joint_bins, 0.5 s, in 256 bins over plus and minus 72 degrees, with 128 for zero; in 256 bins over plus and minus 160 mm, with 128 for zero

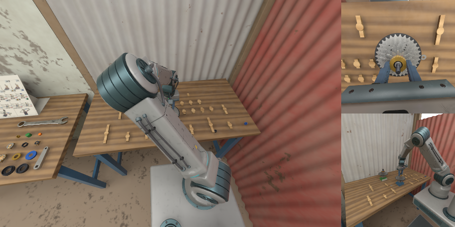R joints -60 39 -63 116 45 52 149, 491 93 151, 1 0 -100, -8 100 0, 38. Torso joints 569. Base. Head -7 52. Camera -2 141 733, 61 -7 -79, -12 -99 0

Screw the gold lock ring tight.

133 123 135 128 121 123 101 121 128 128 128 128 128 128
